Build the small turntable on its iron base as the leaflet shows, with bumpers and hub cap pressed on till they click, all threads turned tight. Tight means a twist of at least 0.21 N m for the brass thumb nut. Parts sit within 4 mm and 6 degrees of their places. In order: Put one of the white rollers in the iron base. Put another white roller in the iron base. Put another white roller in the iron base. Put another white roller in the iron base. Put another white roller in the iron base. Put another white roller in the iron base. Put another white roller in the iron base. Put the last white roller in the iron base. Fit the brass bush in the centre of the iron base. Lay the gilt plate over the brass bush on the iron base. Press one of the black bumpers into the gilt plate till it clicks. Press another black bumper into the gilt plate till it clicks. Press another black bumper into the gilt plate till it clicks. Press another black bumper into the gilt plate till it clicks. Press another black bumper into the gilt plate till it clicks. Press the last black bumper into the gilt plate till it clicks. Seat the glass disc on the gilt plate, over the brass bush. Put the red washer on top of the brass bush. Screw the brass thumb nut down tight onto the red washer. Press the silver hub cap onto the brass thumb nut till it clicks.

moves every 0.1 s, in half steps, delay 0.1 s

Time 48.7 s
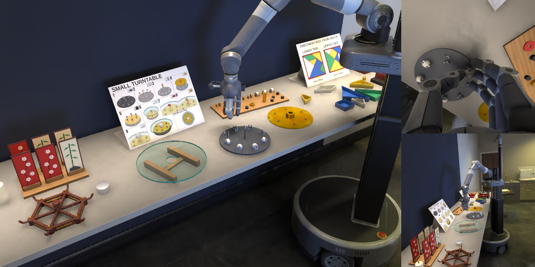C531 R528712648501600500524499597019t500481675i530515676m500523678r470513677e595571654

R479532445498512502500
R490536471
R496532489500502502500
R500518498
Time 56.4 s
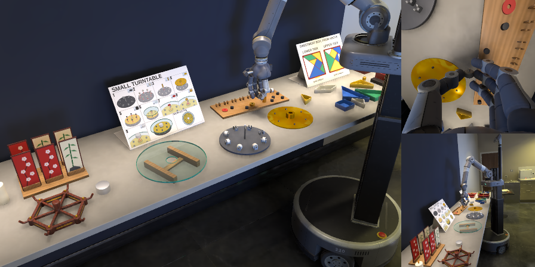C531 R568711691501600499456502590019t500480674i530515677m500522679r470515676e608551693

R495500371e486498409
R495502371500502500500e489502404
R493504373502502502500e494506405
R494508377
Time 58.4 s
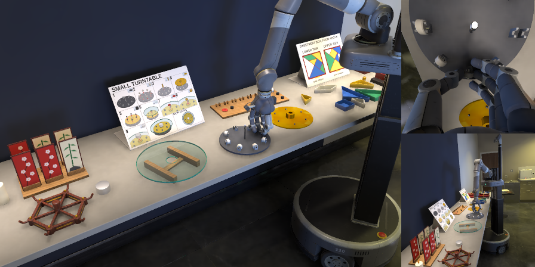C531 R565727636499600500458500591018t500479675i530515677m500521678r470514676e599565648

hold
hold
R500500502500498500500t500504499m500494499
Rt500501500m500499500
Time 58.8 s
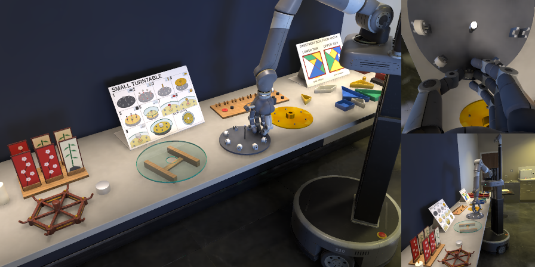C531 R565727636500600500458500591018t500479675i530515677m500521678r470514676e599566648

Rt500498500i500502500m500501500r500502500
R502496500t500497500i500503500m500503499r500503500
R502474500500502500500t500496499i500505500m500504499r500505500
R501446504t500492500i500510501m500507500r500510501
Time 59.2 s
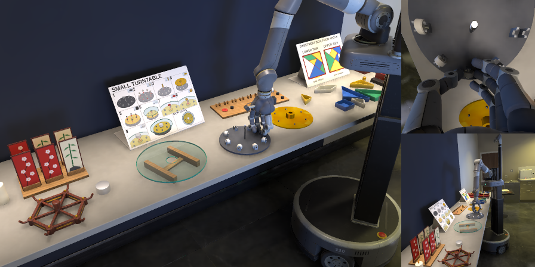C531 R565727636500600500458500591023t500477676i530517677m500524678r470516676e599566648

R503422528i500510501m500505500r500510501
R510414559i500508501m500502500r500508501
R514432591r500505501
R518458613500498498500
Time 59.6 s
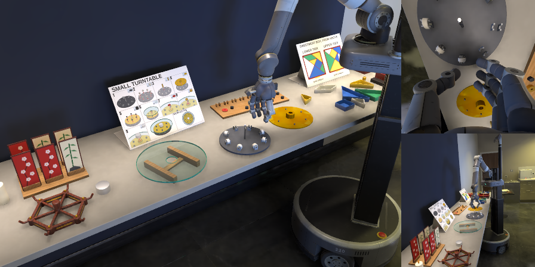C531 R566710645499600500459499591035t500470676i530527678m500529678r470526677e605552654

R521480624
R521492626i500501500e510486592
R521498628502498500500e510494592
R521500626e513498587
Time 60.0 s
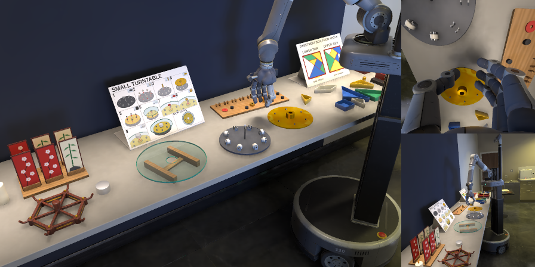C531 R571706672499600500458500591035t500470676i530528678m500529678r470528678e609546673

R521500626
R519500627
R521498626
R521500626
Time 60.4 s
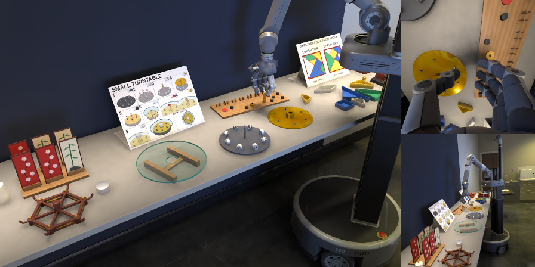C531 R575706700499600500457499590035t500470676i530528678m500529678r470528678e613545693

R521502626500498500500
R521506624
R519516618
R517530609
